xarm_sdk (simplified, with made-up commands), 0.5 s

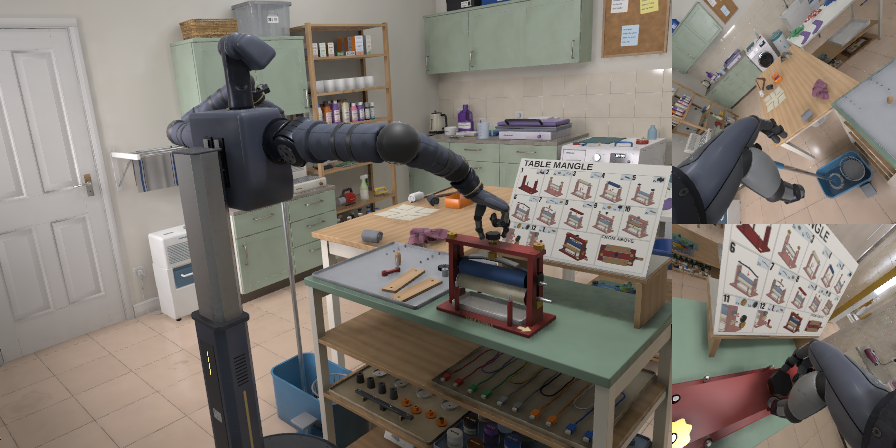R 455 -556 245, -1 -1 -100, 75 -66 0, 28, tips 15 17 124, 15 76 126, 6 44 73, -10 41 63, -21 40 56. L 410 345 512, 0 1 -100, -100 0 0, 75, tips 15 -2 125, 24 -92 125, 6 -92 126, -10 -40 66, -21 -40 59. Base. Camera -815 -1356 701, 63 73 -26, 74 -67 -8
right.set_servo_cartesian([454.8, -556.5, 244.9, -179.9, 0.7, 48.7])
right.set_gripper_position(249)
right.move_thumb(15.5, 16.9, 124.4)
right.move_index(15.1, 76.4, 125.8)
right.move_middle(6.5, 43.6, 73.0)
right.move_ring(-9.8, 41.3, 63.1)
right.move_little(-21.4, 39.6, 55.8)
left.set_servo_cartesian([410.4, 345.1, 511.8, 180.0, 0.4, -90.1])
left.set_gripper_position(666)
left.move_thumb(15.4, -1.8, 124.6)
left.move_index(23.8, -91.9, 125.3)
left.move_middle(6.2, -92.1, 125.6)
left.move_ring(-10.0, -40.2, 66.3)
left.move_little(-21.0, -39.6, 59.4)
base.move(0.0, 0.0, 0.0)

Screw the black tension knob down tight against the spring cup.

right.set_servo_cartesian([454.1, -556.3, 244.8, -179.9, 0.0, 86.9])
right.set_gripper_position(250)
right.move_thumb(15.6, 17.0, 124.4)
right.move_index(15.1, 76.3, 125.8)
right.move_middle(6.5, 43.9, 73.6)
right.move_ring(-9.8, 40.2, 65.9)
right.move_little(-21.6, 39.4, 59.2)
left.set_servo_cartesian([410.5, 345.2, 511.8, 180.0, 0.4, -90.1])
left.set_gripper_position(667)
left.move_thumb(15.4, -1.7, 124.6)
left.move_index(23.8, -91.9, 125.2)
left.move_middle(6.2, -92.2, 125.6)
left.move_ring(-10.0, -40.3, 66.0)
left.move_little(-21.4, -39.5, 58.7)
base.move(0.0, -0.1, 0.0)
